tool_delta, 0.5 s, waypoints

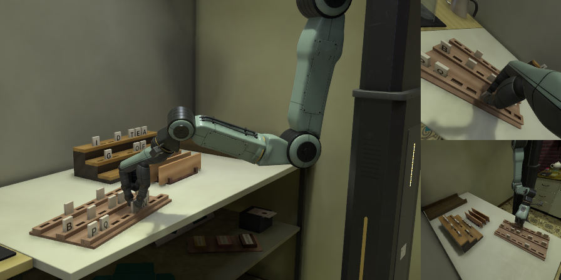R -201 426 1224, -4 100 2, -89 -5 45, 0, tips 20 44 150, 22 68 152, 8 52 89, -13 49 79. Base. Camera 477, 0 20 98, 100 -1 0

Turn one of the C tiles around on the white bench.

R499503481500500498500t501510496i501490496m500500493r500500494 B500500500
